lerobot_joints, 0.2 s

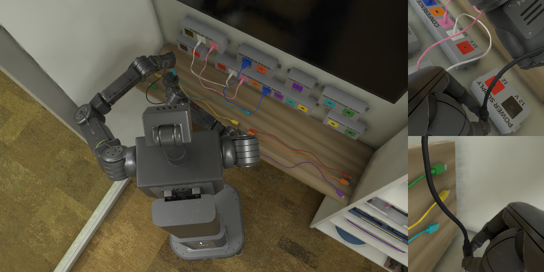R joints 22 -1 -48 88 -25 -58 -18, 562 45 985, 66 -43 -61, 54 84 -1, 1, tips 12 30 104, 14 48 106, 5 38 53, -9 37 47, -18 35 43. L joints 57 34 -61 104 50 -57 -65, 595 57 1120, 83 6 -56, 16 93 33, 1, tips 12 -29 104, 14 -47 106, 5 -37 53, -8 -34 48, -18 -34 44. Torso joints 879. Base. Camera -285 -132 2504, 34 4 -94, -8 -99 -7
{"right_j1.pos": 22.5, "right_j2.pos": -1.1, "right_j3.pos": -48.3, "right_j4.pos": 88.0, "right_j5.pos": -24.9, "right_j6.pos": -57.6, "right_j7.pos": -18.2, "right_grip.pos": 1, "right_thumb_x.pos": 12.0, "right_thumb_y.pos": 30.0, "right_thumb_z.pos": 104.0, "right_index_x.pos": 14.3, "right_index_y.pos": 48.5, "right_index_z.pos": 106.2, "right_middle_x.pos": 5.3, "right_middle_y.pos": 37.8, "right_middle_z.pos": 52.7, "right_ring_x.pos": -8.6, "right_ring_y.pos": 36.6, "right_ring_z.pos": 47.1, "right_little_x.pos": -18.3, "right_little_y.pos": 35.2, "right_little_z.pos": 42.8, "left_j1.pos": 56.7, "left_j2.pos": 34.5, "left_j3.pos": -60.8, "left_j4.pos": 104.0, "left_j5.pos": 49.5, "left_j6.pos": -56.5, "left_j7.pos": -64.7, "left_grip.pos": 1, "left_thumb_x.pos": 11.9, "left_thumb_y.pos": -28.9, "left_thumb_z.pos": 104.4, "left_index_x.pos": 13.5, "left_index_y.pos": -47.4, "left_index_z.pos": 105.9, "left_middle_x.pos": 5.4, "left_middle_y.pos": -37.4, "left_middle_z.pos": 53.0, "left_ring_x.pos": -8.1, "left_ring_y.pos": -34.2, "left_ring_z.pos": 48.2, "left_little_x.pos": -17.9, "left_little_y.pos": -33.8, "left_little_z.pos": 43.8, "t1.pos": 878.8, "forward.pos": 0.0, "left.pos": 0.0, "turn_left.pos": 0.0}

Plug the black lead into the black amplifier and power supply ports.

{"right_j1.pos": 32.1, "right_j2.pos": -1.5, "right_j3.pos": -49.3, "right_j4.pos": 77.2, "right_j5.pos": -15.8, "right_j6.pos": -51.3, "right_j7.pos": -18.8, "right_grip.pos": 0, "right_thumb_x.pos": 15.0, "right_thumb_y.pos": 45.9, "right_thumb_z.pos": 98.0, "right_index_x.pos": 15.3, "right_index_y.pos": 32.8, "right_index_z.pos": 100.1, "right_middle_x.pos": 5.3, "right_middle_y.pos": 37.3, "right_middle_z.pos": 52.9, "right_ring_x.pos": -8.6, "right_ring_y.pos": 36.7, "right_ring_z.pos": 46.8, "right_little_x.pos": -18.0, "right_little_y.pos": 35.2, "right_little_z.pos": 42.8, "left_j1.pos": 63.9, "left_j2.pos": 28.8, "left_j3.pos": -63.3, "left_j4.pos": 95.4, "left_j5.pos": 60.5, "left_j6.pos": -58.8, "left_j7.pos": -79.5, "left_grip.pos": 0, "left_thumb_x.pos": 14.3, "left_thumb_y.pos": -44.3, "left_thumb_z.pos": 98.6, "left_index_x.pos": 16.4, "left_index_y.pos": -31.3, "left_index_z.pos": 99.5, "left_middle_x.pos": 5.4, "left_middle_y.pos": -36.9, "left_middle_z.pos": 53.2, "left_ring_x.pos": -8.2, "left_ring_y.pos": -33.9, "left_ring_z.pos": 48.7, "left_little_x.pos": -17.6, "left_little_y.pos": -33.9, "left_little_z.pos": 43.8, "t1.pos": 878.9, "forward.pos": 0.0, "left.pos": 0.0, "turn_left.pos": 0.0}
